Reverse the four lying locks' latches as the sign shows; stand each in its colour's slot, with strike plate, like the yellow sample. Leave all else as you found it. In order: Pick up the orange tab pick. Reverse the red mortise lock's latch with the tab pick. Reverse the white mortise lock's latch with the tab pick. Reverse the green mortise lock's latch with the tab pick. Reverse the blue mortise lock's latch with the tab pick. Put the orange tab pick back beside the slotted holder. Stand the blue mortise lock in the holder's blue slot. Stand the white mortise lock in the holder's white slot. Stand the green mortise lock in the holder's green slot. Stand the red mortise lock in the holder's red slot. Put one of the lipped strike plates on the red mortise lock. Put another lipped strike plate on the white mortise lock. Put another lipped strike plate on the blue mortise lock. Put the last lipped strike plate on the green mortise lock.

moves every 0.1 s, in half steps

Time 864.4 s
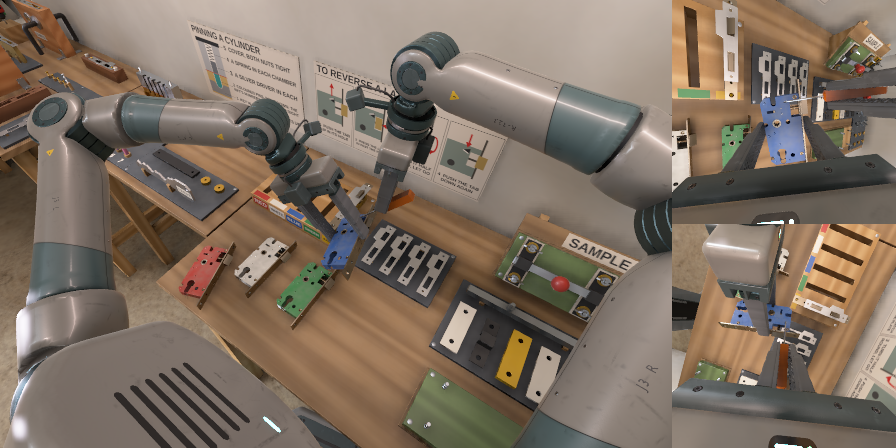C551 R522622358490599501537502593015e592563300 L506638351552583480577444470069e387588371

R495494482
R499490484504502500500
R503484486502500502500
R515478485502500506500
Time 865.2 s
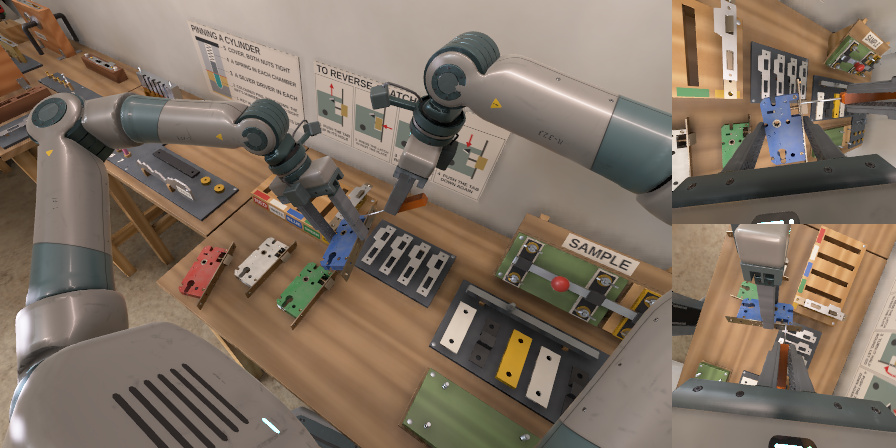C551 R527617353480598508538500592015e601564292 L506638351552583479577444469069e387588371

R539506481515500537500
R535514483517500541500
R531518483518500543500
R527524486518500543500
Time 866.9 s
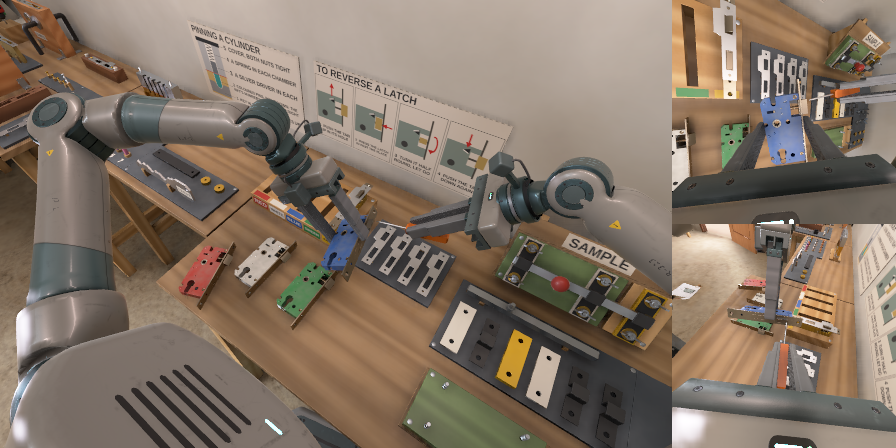C551 R536628349433568528539500592015e632600264 L507638351552583479577444469069e387588371

R488510503505500510500
R482512505
R480510506502498506500
R478508506
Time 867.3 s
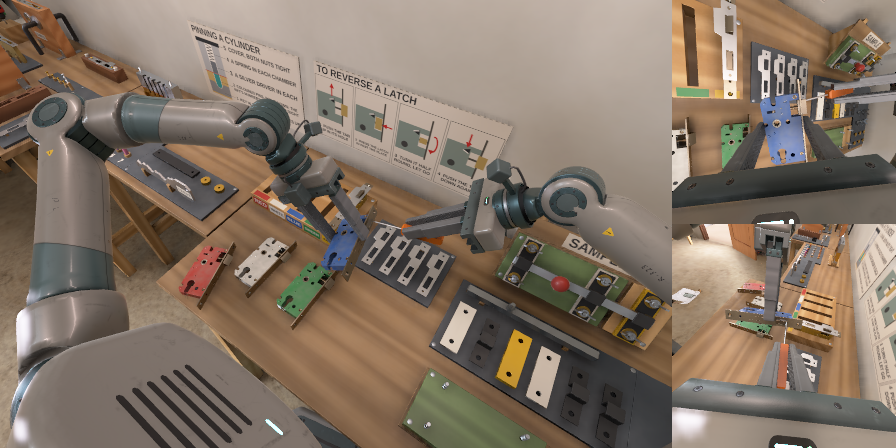C551 R535630350430565529538500592015e632602264 L507638351552583480577444470069e387588371

R476506506e494500519
R476506506e493494517
R478506506500500502500e493496517
R480506506500500504500e495504514
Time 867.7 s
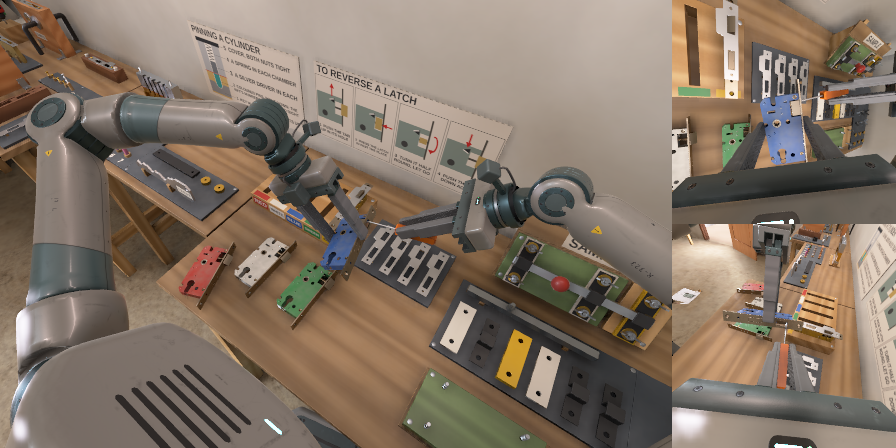C551 R532632352430565529538500592015e631602266 L506638351552583480578444470069e387588371

R482506505502500506500e499516510
R484508503505500514500e504530500
R486512503508500521500
R486518501510500529500
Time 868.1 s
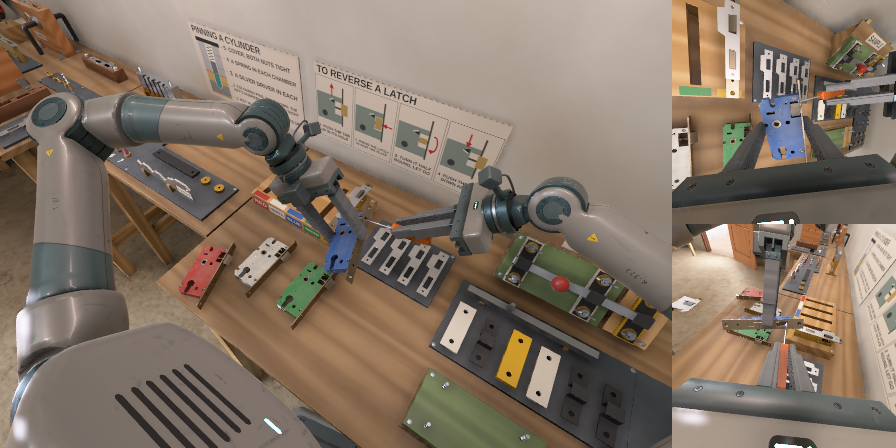C551 R530633352425558531538501592015e632605266 L506639351551584480578445470069e387588371

R486520499513500533500
R486518497513500531500
R487512493510500527500
R485506487507498517500
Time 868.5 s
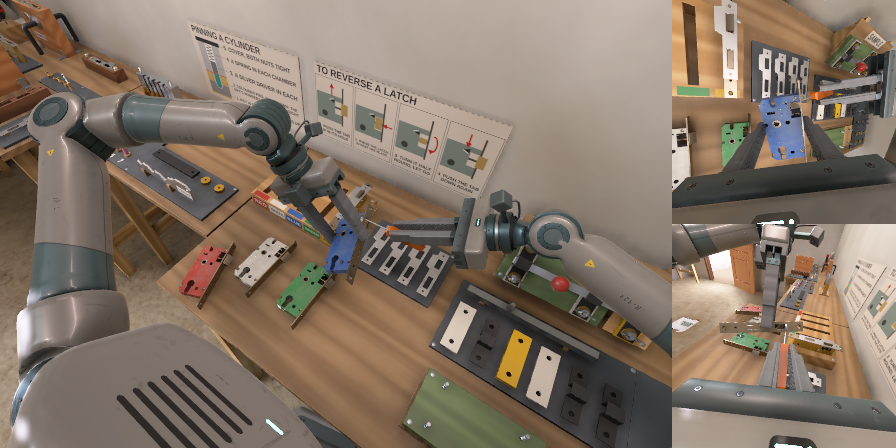C551 R529635353417543535539501592015e634617261 L506639350551584479578445470069e387588371

R484502479
R484498473
R483498469
R485498469495496492500
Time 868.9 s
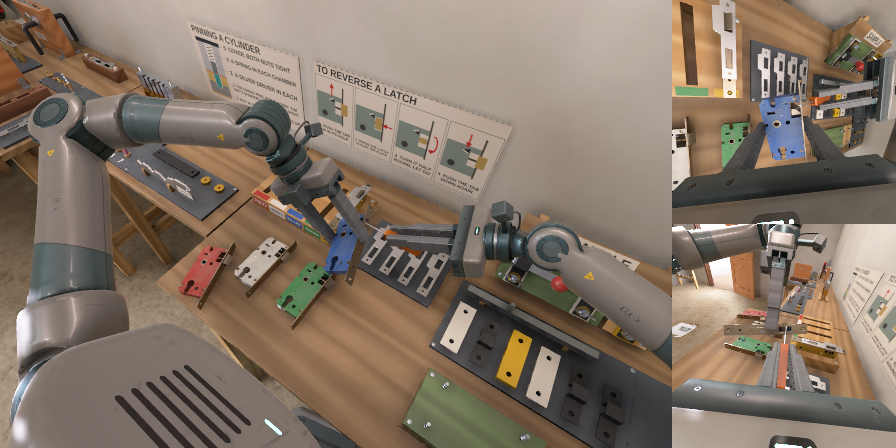C551 R527635350415539536539500592015e635619258 L506639350551583479577444469069e387588371

R490496473493496487500
R494488478488496473500
R499482484485496461500
R501478490482498453500
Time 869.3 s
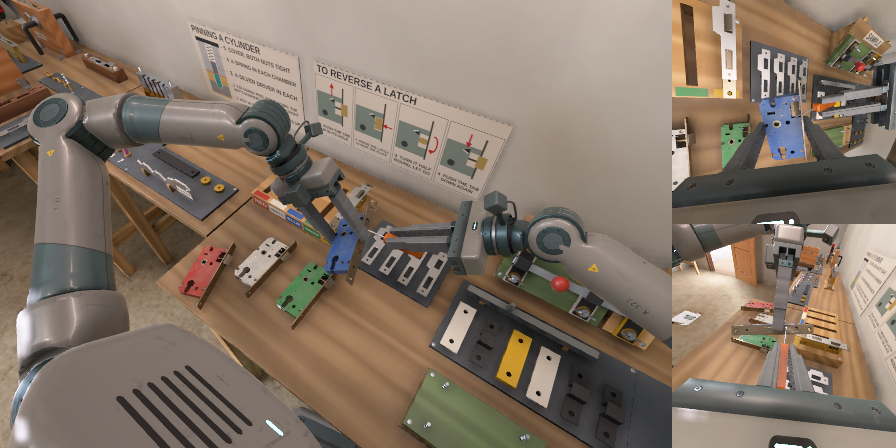C551 R526633347421552533538501592015e634612260 L506638350552583479577444469069e387589371

R500476496480498449500e465386561
R500474496480498449500
R498474498478498448500
R496474498478500448500
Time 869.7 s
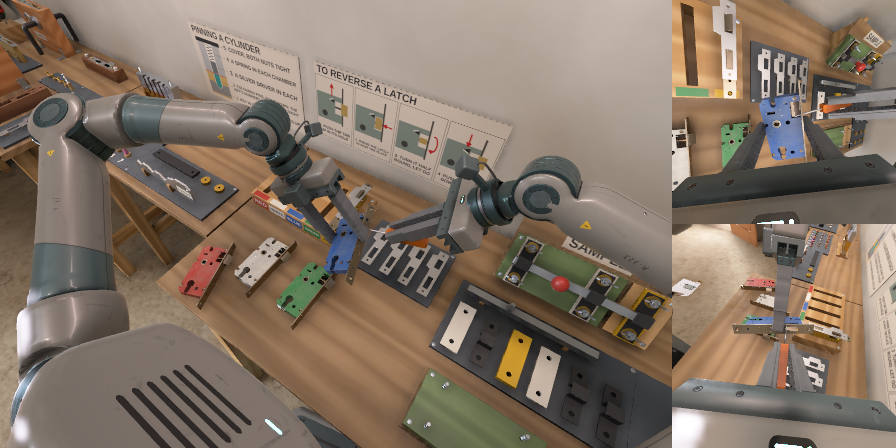C551 R526629347438574525538500592015e628594269 L506639350551583479577444469069e387589371

R494476498480500449500
R494482498485500461500
R498492498492498479500
R506504496500498504500
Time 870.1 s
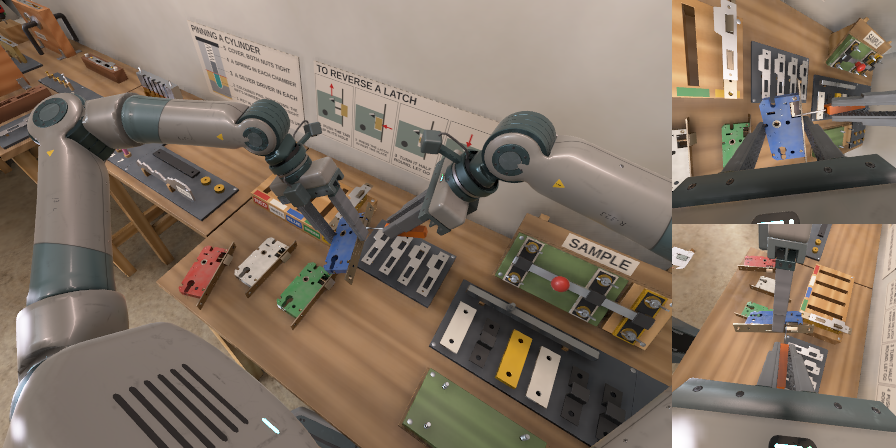C551 R525626348453586520538500592015e620581278 L506638351552583479577444469069e387588371

R516512495508500523500
R525510490508500523500
R531504487
R531494487
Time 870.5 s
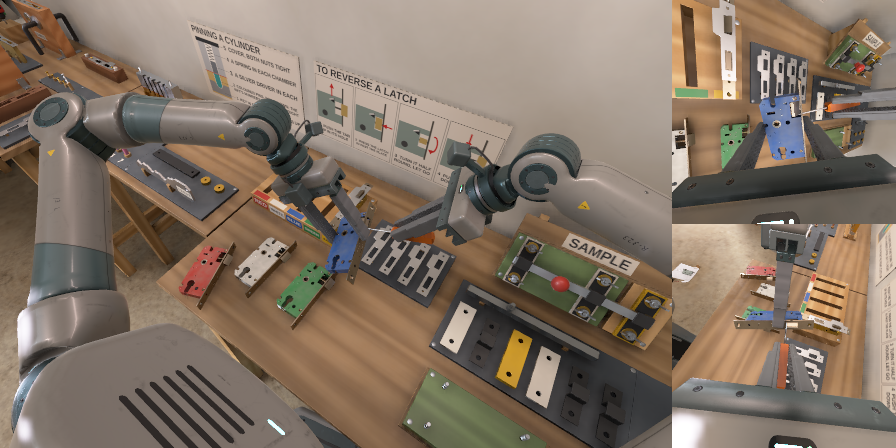C551 R529628346444579523538501593015e626589272 L507638351552583480577444469069e387588371

R529486488500500496500e508496479
R521480492497500490500e498480494
R512476499495500484500e483464513
R500468506490500477500e463444537
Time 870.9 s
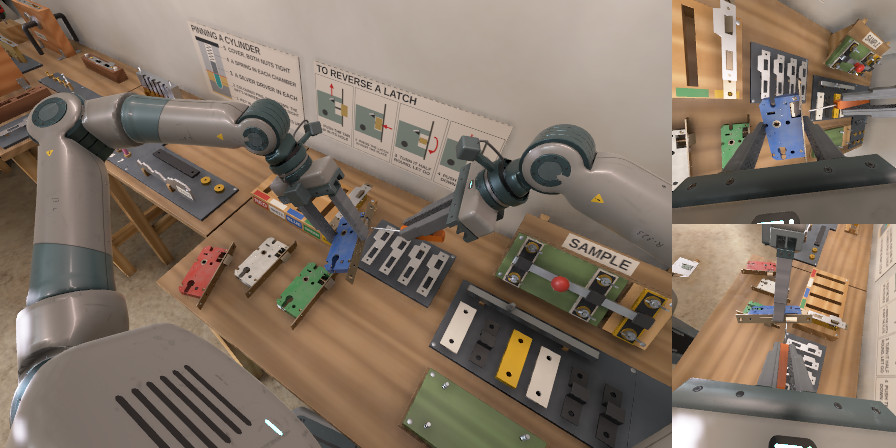C551 R533625346448582521538500593015e626586270 L507638351552583479577444469069e387588371

R493460511488500471500
R487458517487500463500
R482460520485500461500
R476466522484500457500
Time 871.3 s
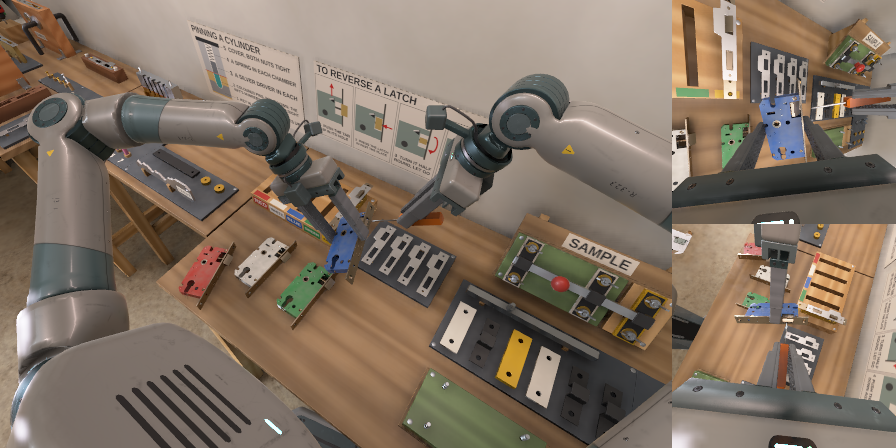C551 R531619349464592514538501593015e616575279 L506638351552583479577444469069e387588371

R472470524484500457500
R468476527485500459500
R468482529487500461500
R468500529490500471500
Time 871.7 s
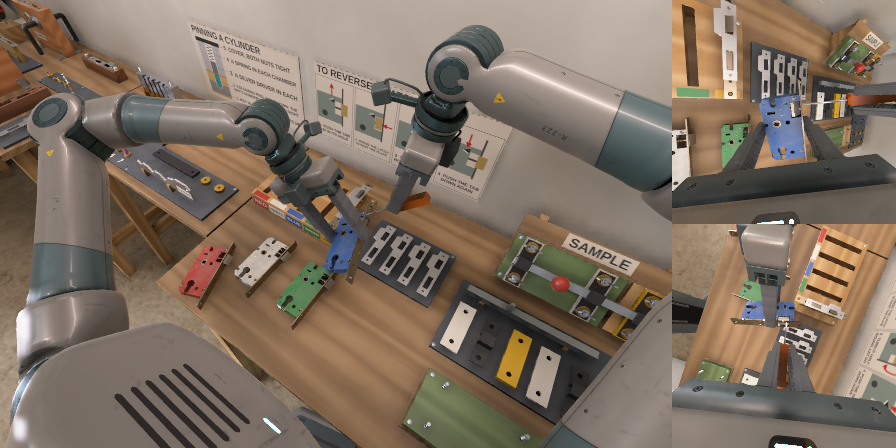C551 R526616353485599506538500593015e600563291 L506638351552583479577444469069e387588371

R470516529
R476524524497500492500
R483524517e478504524
R491516509
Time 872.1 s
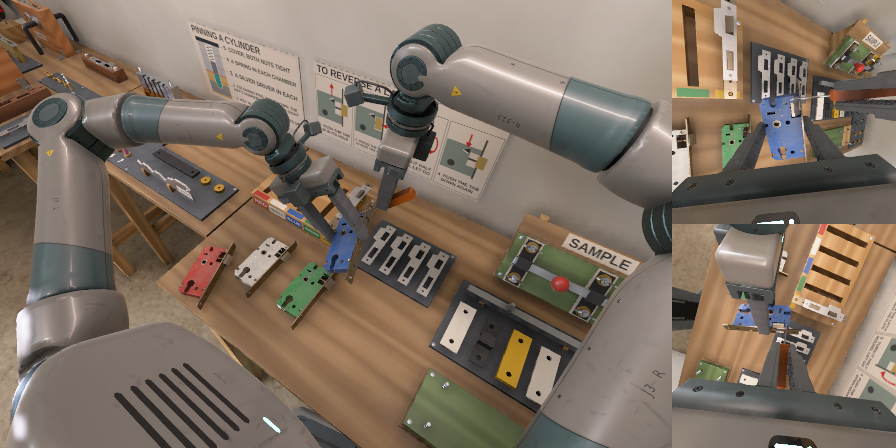C551 R522619357491600503538500593015e591561298 L506638351552583479577444470069e387588371

hold
hold
hold
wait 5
R502494496502498496500
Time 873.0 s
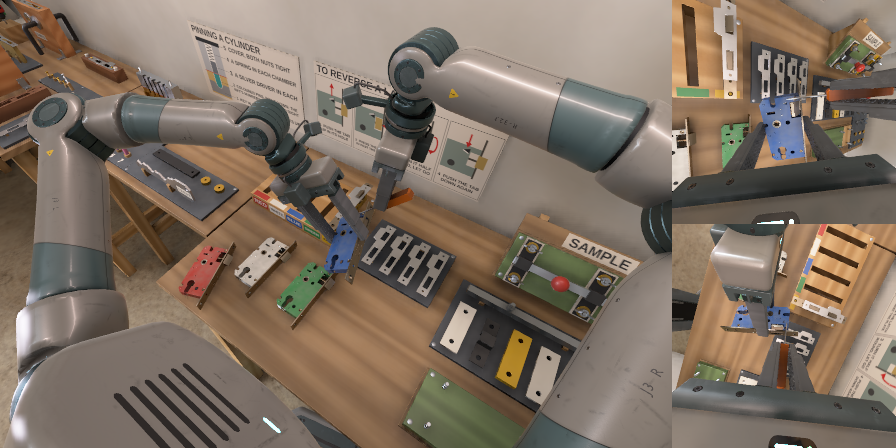C551 R522620358490599504538500593015e591561298 L506638351552583479577444470069e387588371

R503488494505496494500
R505476490509492489500
R509464483511490487500
R514452477513490487500
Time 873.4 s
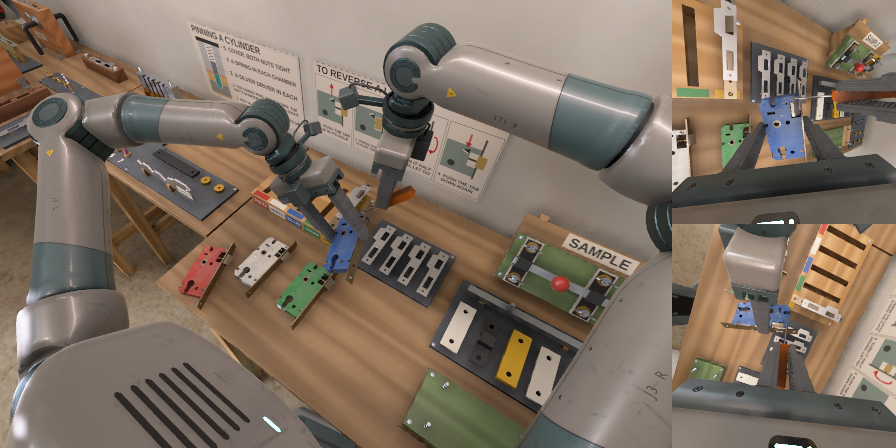C551 R522617357495600507534495594015e590558297 L506638351552583479577444469069e387588371

R522446470511490487500
R537442463 L501504490502502504500
R555444457 L504514480503506512500
R578448453502498498500 L511536459508512523500
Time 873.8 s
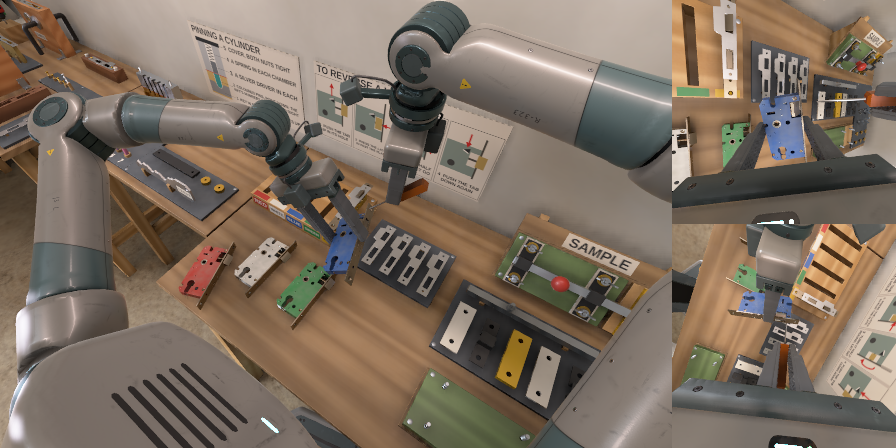C551 R526610353500599512530489595015e593554291 L506639350551583480577445469069e388588371

R598454450e563502433 L519556438511518537500
R606460451e564506428 L523576418514526551500
R603468453 L525588408515530557500
R581476463 L523594410513530557500
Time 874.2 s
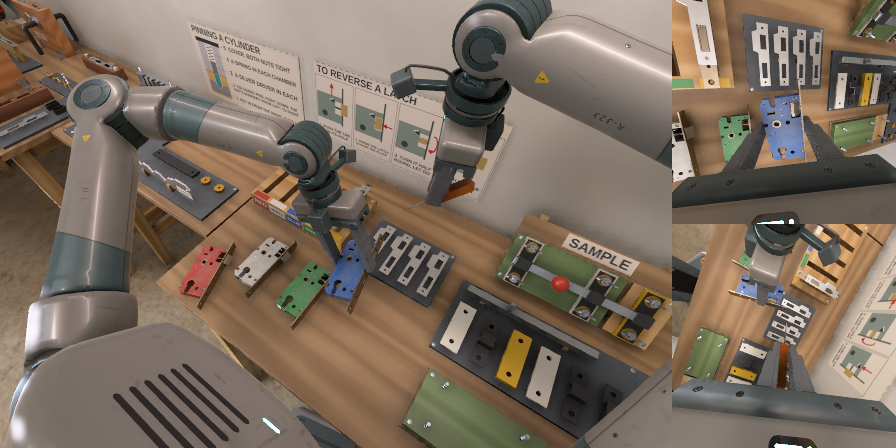C551 R543602345500599513529488595015e603554279 L510650339526595481584468456069e410581374

R556484473 L518596422510526549500
R529488486 L511588443507518536500
L505582463504512524500
L500566480
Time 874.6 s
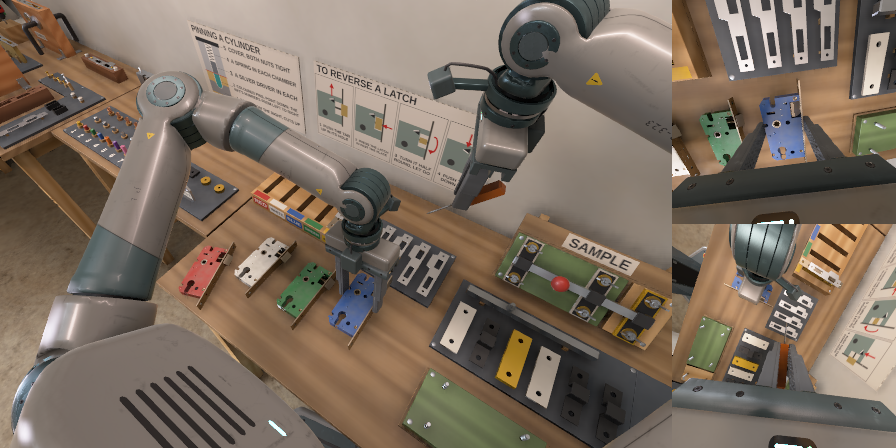C551 R550600342500599512529488595015e607556275 L512665329501599484583490445069e435581373

L497550490
L498532496
L498520496500500500511
hold
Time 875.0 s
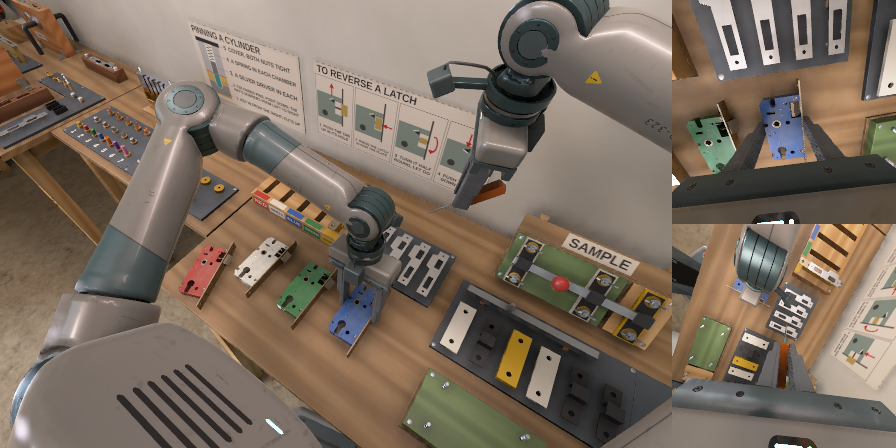C551 R550600342500599512529488595015e607555275 L512672328499599484582492444074e439585374

hold
hold
hold
L498500500502500500500
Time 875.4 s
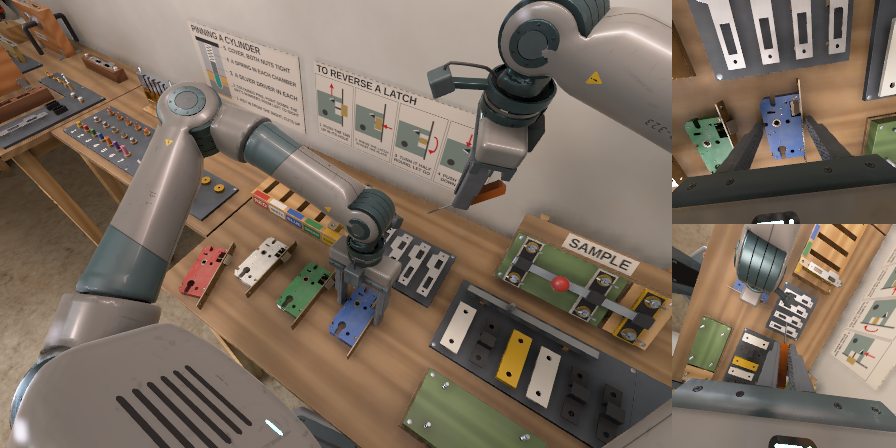C551 R550600342500599512529488595015e607556275 L512673328498599484582492443080e439585374

L498500500504500498500
L498500498510500495500
L498500498513500493500e503478492
L498500498515500491500
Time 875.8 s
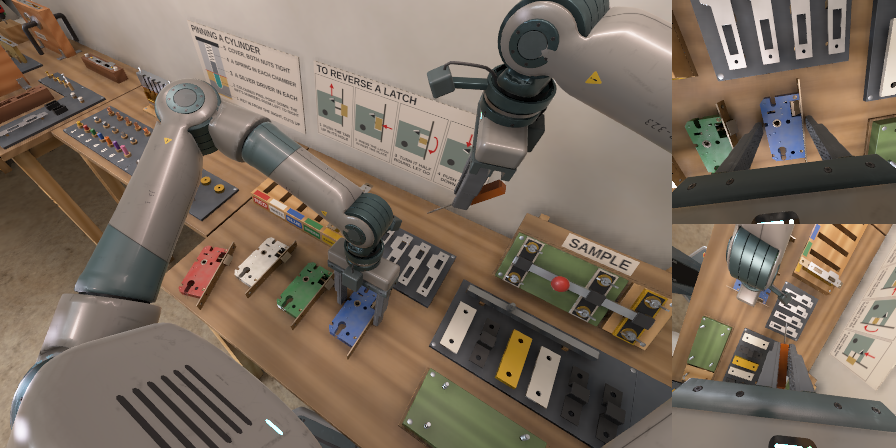C551 R550600342500599512529488595015e607556275 L512673328501599489582493443080e440584374

L498500498515498491500
L498500498513498493500
L498502498510498495460
L498500500506500498460
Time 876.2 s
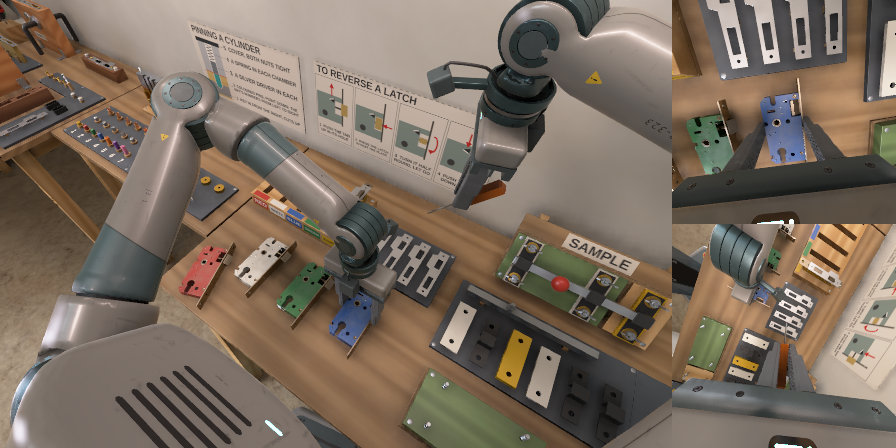C551 R550600342500599512529488595015e607556275 L512674328505600496582494443068e440580372

L498500498504500500460
L498500498502500500490
L498500498502500500490
L498500498502500500490
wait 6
R496498498
hold
hold
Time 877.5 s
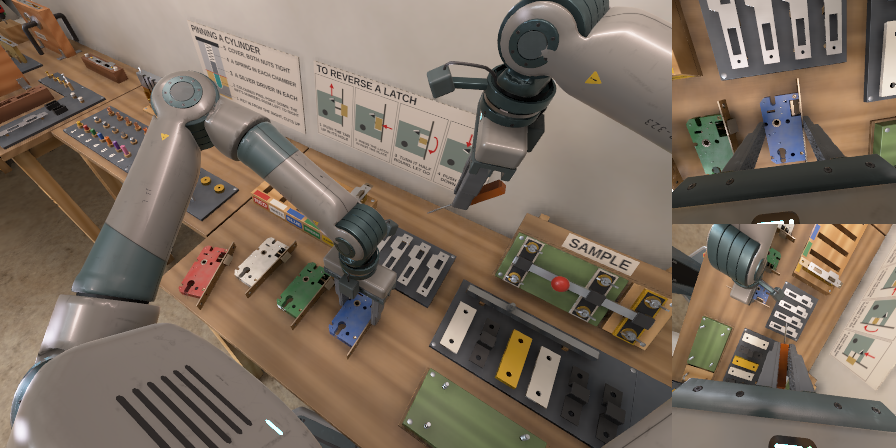C551 R550600342500599512529488595015e607555275 L512674328505600496582494443069e440580372

R496498498 L498492498
R494498498 L498480500
R486500503498502500500 L498454502500500498500
R475506508496502502500 L497428510497498492500
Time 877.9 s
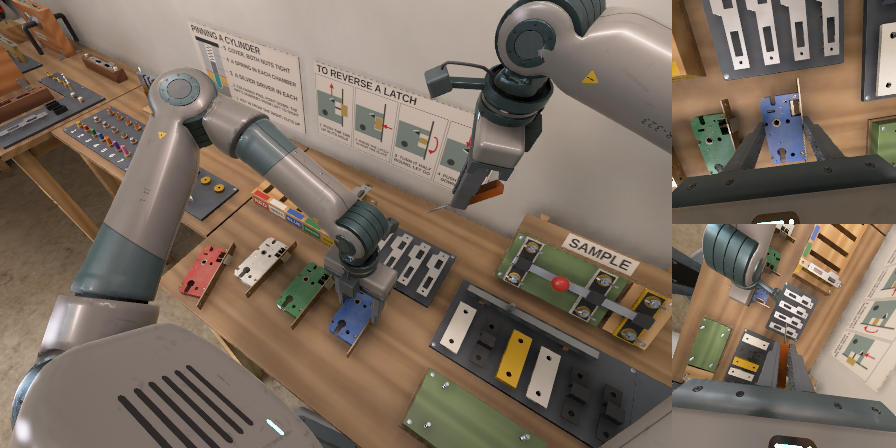C551 R549600342500599512530489595015e606555275 L512670328505600497582494443069e440578371

R448516522494506504500 L492406527493492485500
R423528534493508507500 L486394545488486473500
R399540544489510509500e442502577 L479388568481480461500e330508510
R389550547489510511500e437508583 L473390585476476454500
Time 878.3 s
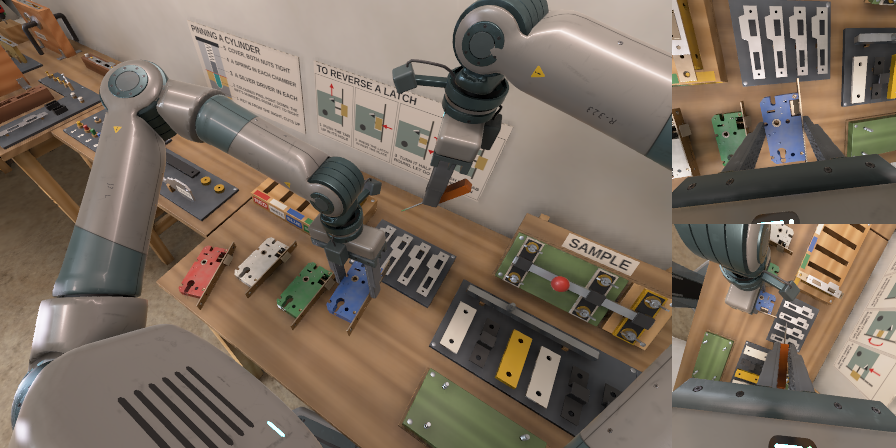C551 R540604346497600508533493594015e601555283 L511657333517598492584481449069e423576372

R395558543491508509500e442514577 L471396591474476452500
R408562534495506506500e451520568 L475406584476476454500
R432562524496504504500e464522555 L481426568481482463500
R449556514 L488448545486488475500
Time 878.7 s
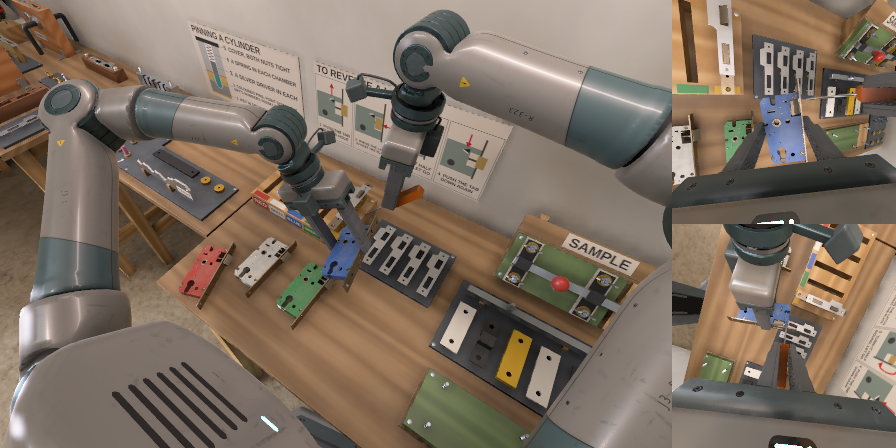C551 R524615354494600503537499593015e592557294 L507641348544588482581453465069e395583372

R467544509 L494470525493494487500
R478530504 L499484510
R488516501
hold
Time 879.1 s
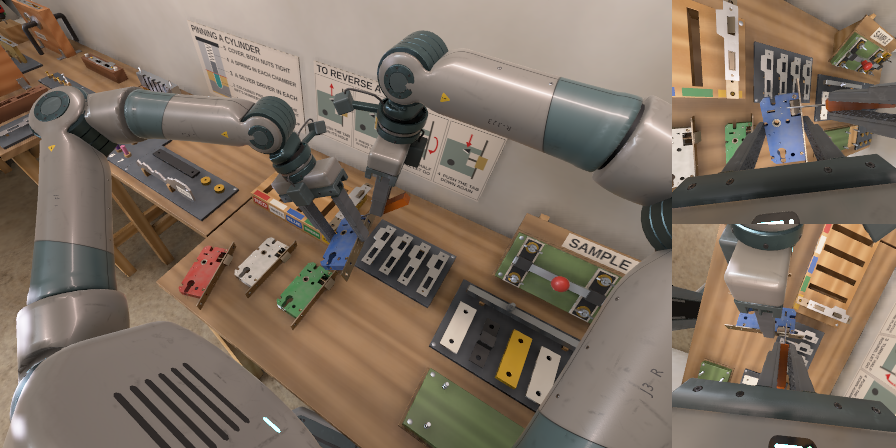C551 R520620355493600503538500593015e590559298 L506638351548586481580449468069e390585371

hold
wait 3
R504498498
hold
hold
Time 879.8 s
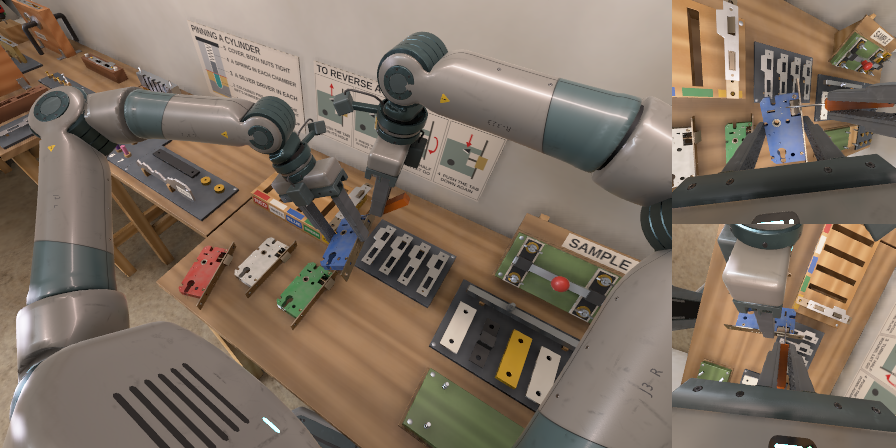C551 R520620355493600503538500593015e590559298 L506638351548586481580449468069e390585371

hold
R502498496
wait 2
R508494495502500502500
R514490495502500506500
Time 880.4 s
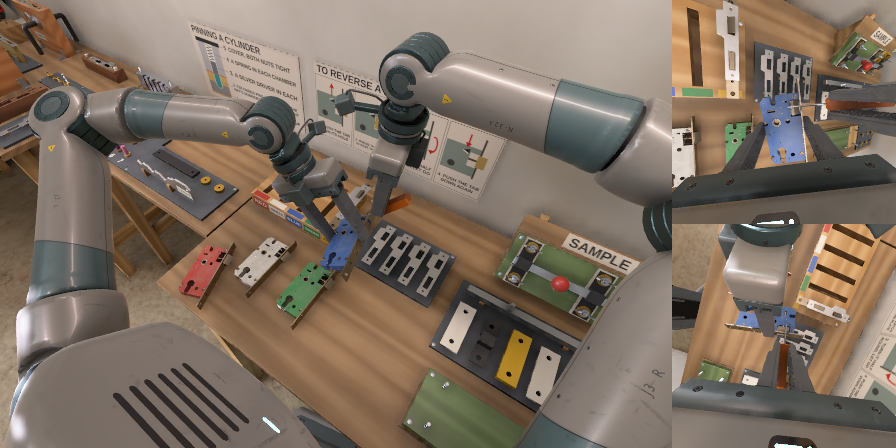C551 R521620355493600503538500593015e590559298 L506638351548586481580449468069e390585371

R525484492505500510500
R533480489505500514500
R539484487508500519500
R541490485510500527500
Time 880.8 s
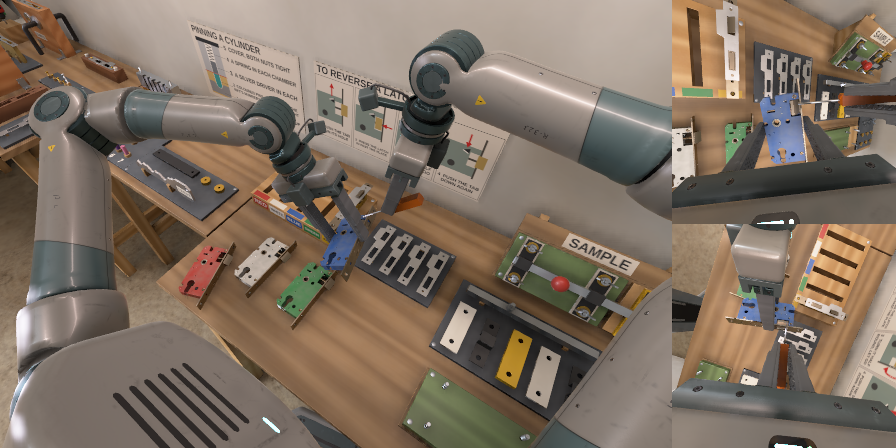C551 R526618353485599507538500593015e597561294 L506638351548586481580449468069e390585371

R541500483513500533500
R539508483515500539500
R535514483517500541500e595576430
R531520485517500541500
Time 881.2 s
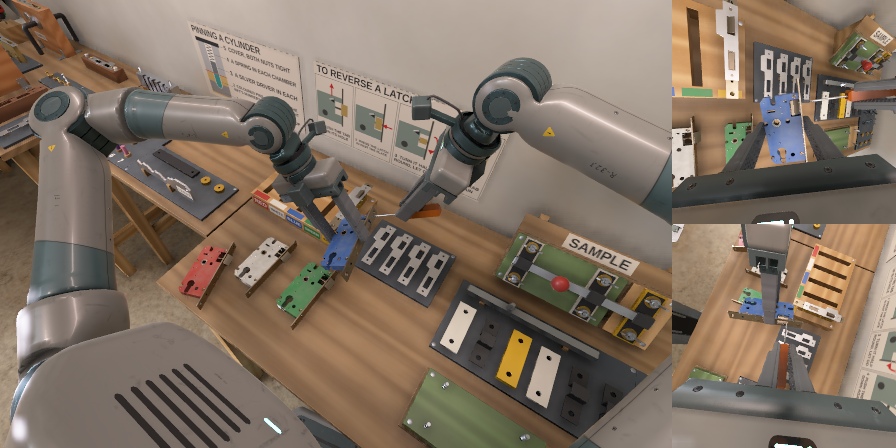C551 R531619351468594514538500593015e612571284 L506638351548586481580449468069e390585371

R525524486517500541500
R519532488516500543500
R515536491516500543500
R513536493515500541500 L500496498
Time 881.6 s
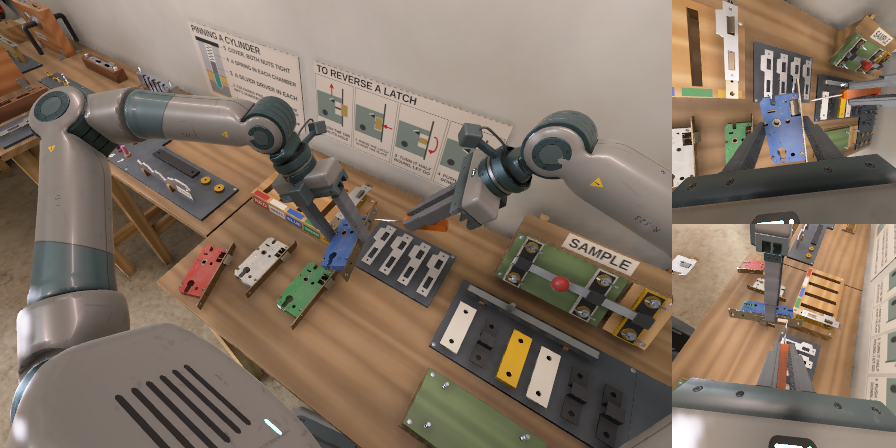C551 R535624350447582522538500593015e625586273 L506638351548586481580449468069e390585371

R511532493515500535500
R508524495512500529500
R504516496
hold
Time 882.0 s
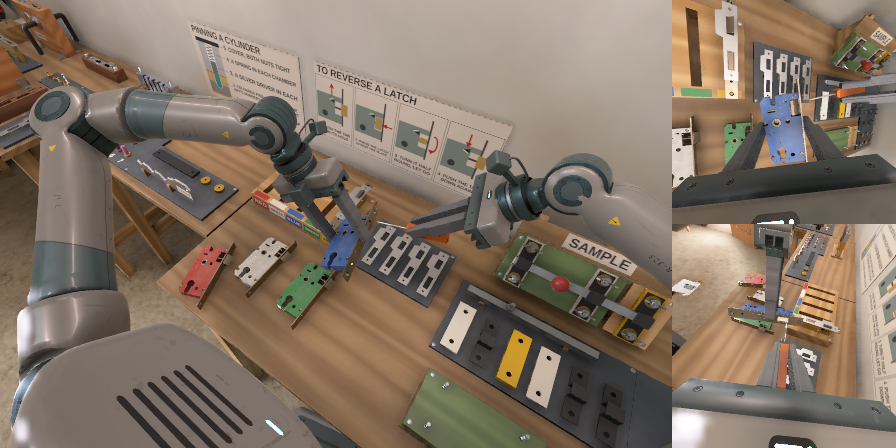C551 R537629349434570527538500593015e631598265 L507638350547586481580449468069e390585371

hold
hold
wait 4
R496498498
R494498498
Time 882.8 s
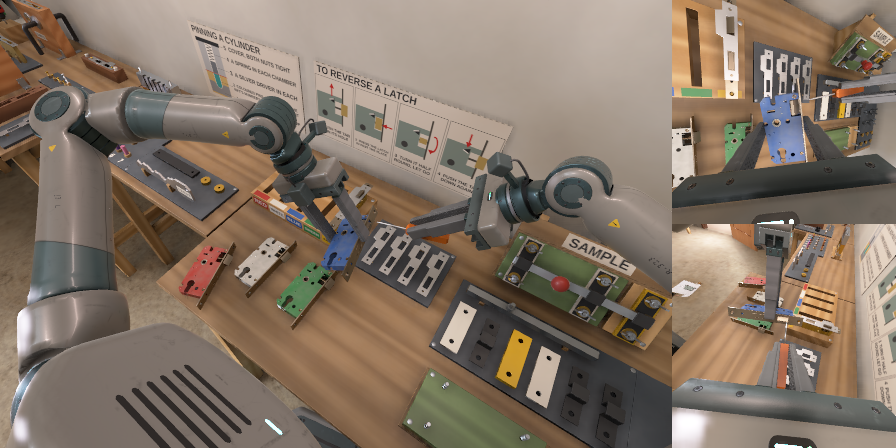C551 R536629349434570527538500593015e631599264 L506638351547586481580449468069e390585371

hold
hold
hold
hold
R496502500502500506500
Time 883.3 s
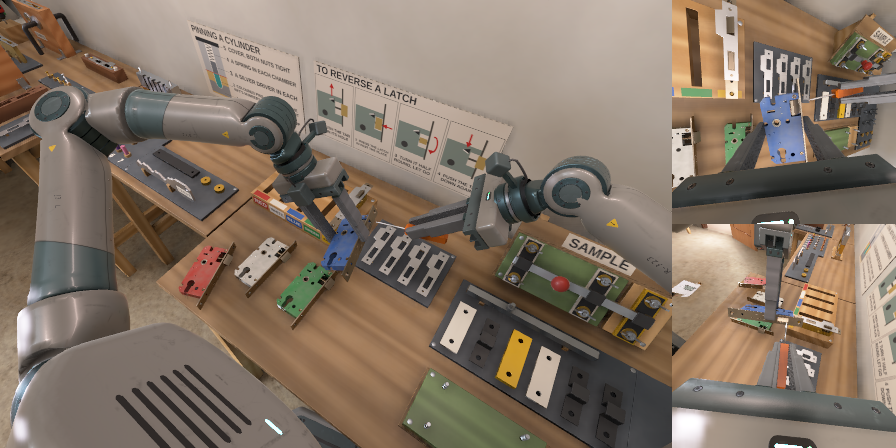C551 R536629349433570527538500593015e631598265 L506638351547586481580449468069e390585371

R492508503505500510500
R486510503505500510500
R482510503
R480508506502500504500
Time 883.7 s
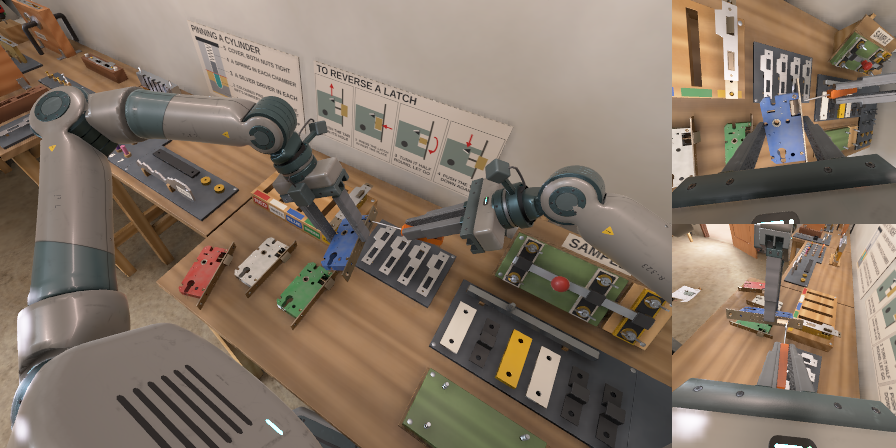C551 R535630350430566529538500593015e632601264 L507638351547586481580449468069e390585371

R478506506
R480506506
R482504505
R484506505500500502500e495498512
